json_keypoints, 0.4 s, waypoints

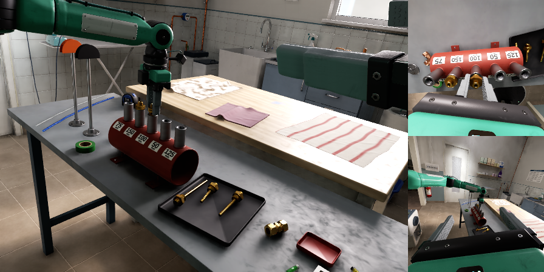R 480 -51 1282, 15 99 -7, 94 -12 33, 110. L 660 579 994, 0 0 -100, -6 -100 0, 28. Camera 247 -172 1291, 58 71 -40, 80 -60 11
{"right": {"points": [462.3, -169.5, 1290.7, 419.3, -43.5, 1260.6, 541.0, -58.7, 1303.6]}, "left": {"points": [661.0, 578.3, 1113.5, 658.9, 554.6, 993.5, 662.0, 602.8, 993.6]}}

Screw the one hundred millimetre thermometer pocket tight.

{"right": {"points": [462.5, -169.4, 1290.3, 419.6, -43.4, 1260.2, 541.2, -58.7, 1303.3]}, "left": {"points": [659.9, 579.3, 1113.5, 650.3, 574.6, 993.6, 667.9, 584.7, 993.5]}}
